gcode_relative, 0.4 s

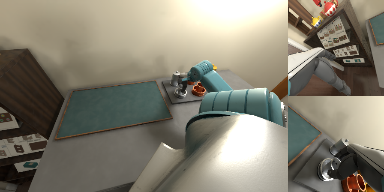R 273 -625 875, -1 -2 -100, 65 -76 1, 30, tips 17 22 124, 22 68 125, 4 67 126. L 516 257 1022, 0 0 -100, -100 0 0, 96, tips 15 12 123, 21 -106 124, 4 -106 125. Base. Head -52 45. Camera 130 -64 1336, 44 -55 -71, -79 -62 0

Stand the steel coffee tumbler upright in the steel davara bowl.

T1 G91 G1 X-0.5 Y-0.3 Z-7.7 A0.0 B0.0 C0.0 S15.3
